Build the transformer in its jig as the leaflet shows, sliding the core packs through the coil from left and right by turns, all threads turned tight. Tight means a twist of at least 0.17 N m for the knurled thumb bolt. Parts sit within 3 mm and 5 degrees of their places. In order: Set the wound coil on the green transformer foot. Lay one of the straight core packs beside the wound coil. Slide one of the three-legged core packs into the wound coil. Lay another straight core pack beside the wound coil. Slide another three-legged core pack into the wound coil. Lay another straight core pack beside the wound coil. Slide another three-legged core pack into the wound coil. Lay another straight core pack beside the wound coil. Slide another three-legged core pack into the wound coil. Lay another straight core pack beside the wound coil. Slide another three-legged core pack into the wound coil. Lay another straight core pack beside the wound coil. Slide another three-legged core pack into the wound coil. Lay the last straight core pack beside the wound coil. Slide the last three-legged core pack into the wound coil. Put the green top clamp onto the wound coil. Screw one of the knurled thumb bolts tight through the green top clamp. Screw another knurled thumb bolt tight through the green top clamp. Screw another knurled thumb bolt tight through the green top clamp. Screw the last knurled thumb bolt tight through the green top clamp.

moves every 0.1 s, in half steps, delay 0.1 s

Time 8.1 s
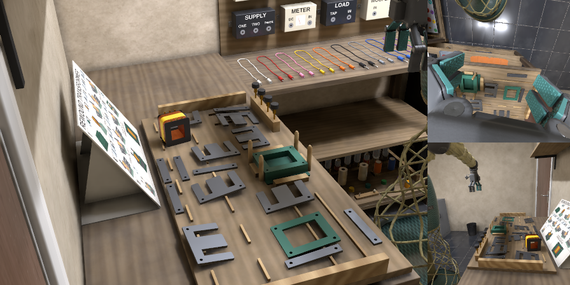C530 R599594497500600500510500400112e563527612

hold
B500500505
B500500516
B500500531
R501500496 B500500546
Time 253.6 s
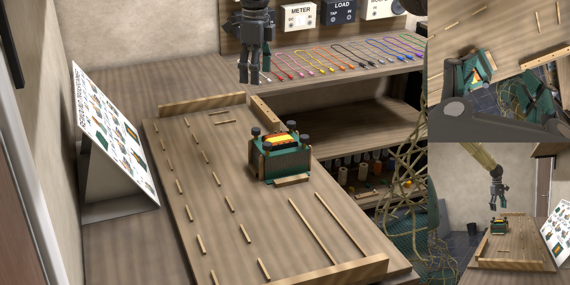C530 R520618547500600500540500592080e569489631

hold
hold
hold
hold
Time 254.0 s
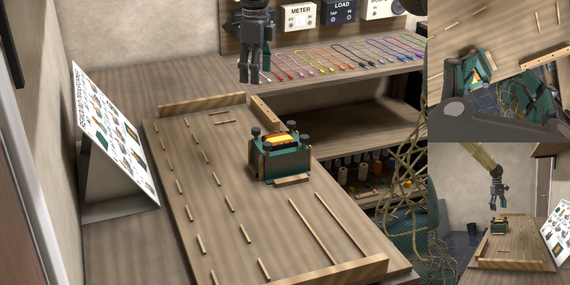C530 R521618547500600500540500592080e570489631

hold
hold
hold
hold
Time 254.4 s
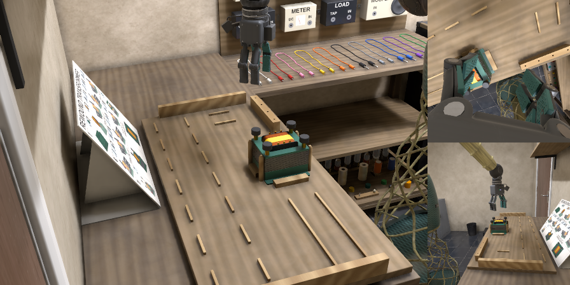C530 R521618547500600500540500592080e570489631

done
